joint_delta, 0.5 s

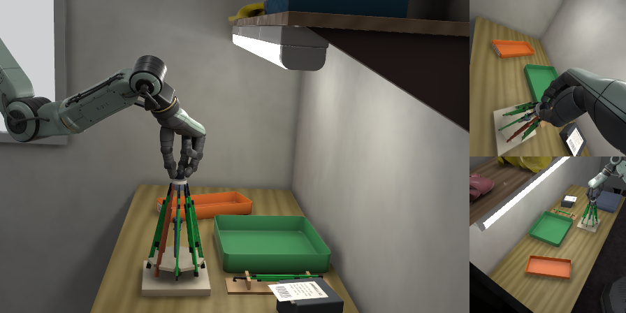R joints -34 36 83 36 -103 -60, 516 435 293, 1 0 -100, -29 96 0, 16, tips 20 39 149, 31 73 150, 8 74 150, -14 50 68. Torso joints 745. Base. Camera 1639 -185 634, -80 56 -23, 56 83 6

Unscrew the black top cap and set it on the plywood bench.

R499580355543418289485t500509497i499495498m500495498r500502499 B500500500
